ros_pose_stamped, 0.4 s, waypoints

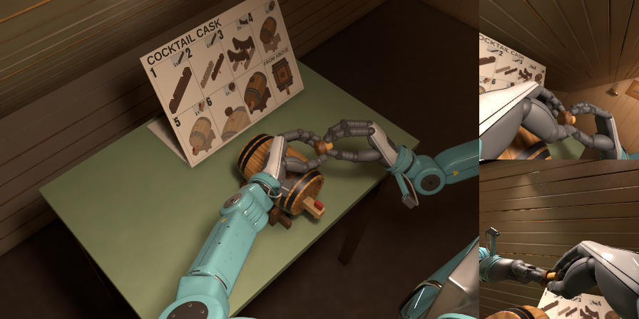R 448 -106 977, 69 71 -16, 34 -12 93, 13, tips 15 30 124, 21 62 126, 4 56 125. L 461 -78 975, -37 -90 -23, -90 41 -15, 25, tips 15 -24 124, 21 -66 125, 4 -63 125. Base. Camera 143 437 1705, 44 -42 -80, -68 -73 1
right_pose: {position: {x: 0.4479, y: -0.1059, z: 0.9769}, orientation: {x: 0.400, y: 0.648, z: 0.633, w: 0.138}}
right_gripper: {position: 0.0135}
right_thumb: {thumb_x: 0.0151, thumb_y: 0.0303, thumb_z: 0.1245}
right_index: {index_x: 0.0214, index_y: 0.0620, index_z: 0.1255}
right_middle: {middle_x: 0.0037, middle_y: 0.0555, middle_z: 0.1254}
left_pose: {position: {x: 0.4612, y: -0.0781, z: 0.9751}, orientation: {x: 0.385, y: -0.683, z: 0.384, w: 0.487}}
left_gripper: {position: 0.0251}
left_thumb: {thumb_x: 0.0153, thumb_y: -0.0244, thumb_z: 0.1240}
left_index: {index_x: 0.0208, index_y: -0.0657, index_z: 0.1251}
left_middle: {middle_x: 0.0040, middle_y: -0.0632, middle_z: 0.1250}
base: {forward: 0.0000, left: 0.0000, turn_left: 0.000}

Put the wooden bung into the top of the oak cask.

right_pose: {position: {x: 0.4303, y: -0.1284, z: 0.9832}, orientation: {x: 0.405, y: 0.651, z: 0.626, w: 0.140}}
right_gripper: {position: 0.0309}
right_thumb: {thumb_x: 0.0149, thumb_y: 0.0212, thumb_z: 0.1245}
right_index: {index_x: 0.0214, index_y: 0.0720, index_z: 0.1255}
right_middle: {middle_x: 0.0037, middle_y: 0.0714, middle_z: 0.1254}
left_pose: {position: {x: 0.4619, y: -0.0771, z: 0.9746}, orientation: {x: 0.383, y: -0.693, z: 0.379, w: 0.479}}
left_gripper: {position: 0.0105}
left_thumb: {thumb_x: 0.0163, thumb_y: -0.0367, thumb_z: 0.1211}
left_index: {index_x: 0.0203, index_y: -0.0565, index_z: 0.1225}
left_middle: {middle_x: 0.0043, middle_y: -0.0584, middle_z: 0.1233}
base: {forward: 0.0001, left: 0.0000, turn_left: 0.000}
